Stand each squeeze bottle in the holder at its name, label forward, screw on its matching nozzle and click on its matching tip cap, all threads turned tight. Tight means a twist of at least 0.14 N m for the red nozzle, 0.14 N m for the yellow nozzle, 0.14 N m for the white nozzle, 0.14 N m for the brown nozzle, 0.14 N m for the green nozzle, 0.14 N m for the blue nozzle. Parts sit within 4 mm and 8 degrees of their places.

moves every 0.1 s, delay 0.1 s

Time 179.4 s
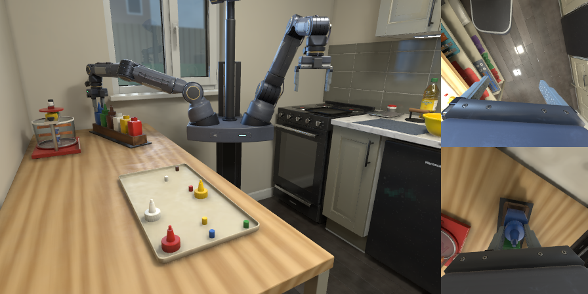C517 R320565654500600500548500588040e383506607 L588524524500600500600500498110e591456601

hold
hold
R501499501
R501499501500500500514
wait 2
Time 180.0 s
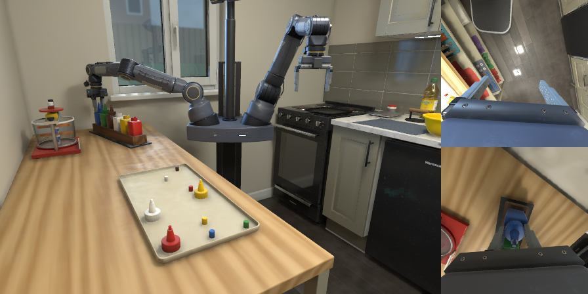C517 R320565654500600500542500591040e383505608 L588524524500600500600500498110e591456601

hold
hold
hold
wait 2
R501492501
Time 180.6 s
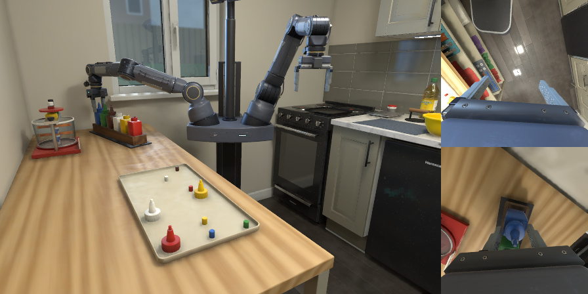C517 R320565654500600500542500591054e383505608 L588524524500600500600500498110e591456601

R501483501
R502469500
R503460498500498501500
R506459489500492501500
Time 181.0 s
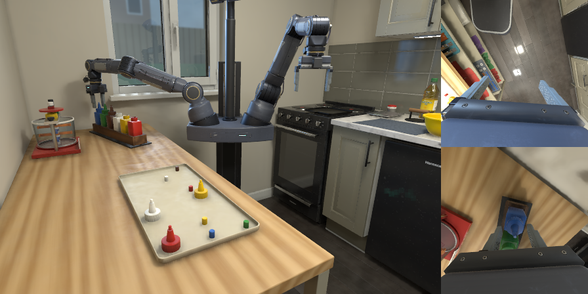C517 R320557653500600500542500591054e384502609 L588524524500600500600500498110e591456601

R511468477500485500500
R517481461500475499500
R523491448500466500500e527472458
R527498441500461500500e533472455
